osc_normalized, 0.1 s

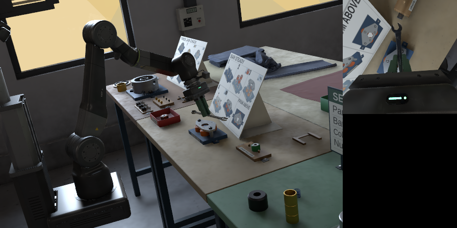R 565 45 116, 19 -30 -94, -81 -59 3, 12. Base. Camera 116 -1507 697, 18 93 -33, 95 -25 -17

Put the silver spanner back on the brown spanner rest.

[0.062, -0.127, 0.003, 0.012, 0.006, 0.104, 1.00, 0.000, 0.000, 0.000]
